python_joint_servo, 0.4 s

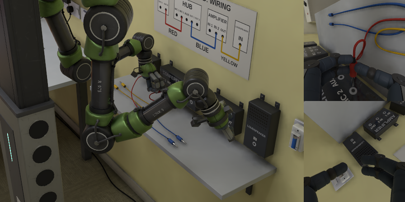R joints 42 -12 142 0 -98 -92, 410 -393 259, 72 22 -66, 23 82 53, 23, tips 0 -21 129, 12 19 131, -12 19 131. L joints 8 11 88 8 -98 -99, 533 162 75, -1 -74 -67, 6 67 -74, 3, tips 0 9 124, 12 -10 130, -12 -13 131. Torso joints 682. Base. Camera -520 -1276 1070, 50 71 -50, 82 -57 1
right.servo_j([0.730, -0.205, 2.482, 0.006, -1.708, -1.608])
right.gripper.move(0.023)
right.move_thumb(0.000, -0.021, 0.129)
right.move_index(0.012, 0.019, 0.131)
right.move_middle(-0.012, 0.019, 0.131)
left.servo_j([0.131, 0.194, 1.528, 0.142, -1.708, -1.727])
left.gripper.move(0.003)
left.move_thumb(0.000, 0.009, 0.124)
left.move_index(0.012, -0.010, 0.130)
left.move_middle(-0.012, -0.013, 0.131)
torso.move(0.682)
base.move(0.000, 0.000, 0.000)

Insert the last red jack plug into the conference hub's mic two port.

right.servo_j([0.730, -0.205, 2.482, 0.006, -1.709, -1.608])
right.move_index(0.012, 0.020, 0.131)
right.move_middle(-0.012, 0.020, 0.131)
left.servo_j([0.129, 0.200, 1.518, 0.141, -1.690, -1.718])
left.gripper.move(0.000)
left.move_thumb(0.000, -0.011, 0.110)
left.move_index(0.012, 0.009, 0.117)
left.move_middle(-0.012, 0.009, 0.116)
